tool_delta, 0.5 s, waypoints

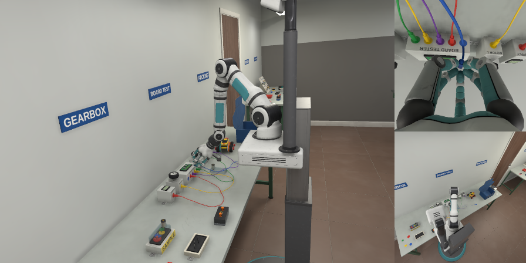R -61 699 1688, -62 77 16, -75 -52 -41, 13, tips 0 -17 146, 17 -1 145, 8 11 144, -7 10 144, -11 -4 144. Base. Camera 843, -2 28 96, 100 8 0

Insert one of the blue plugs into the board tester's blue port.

R516505518500500500497t500504498i495497498m500500500r500499500l500500500 B500500500
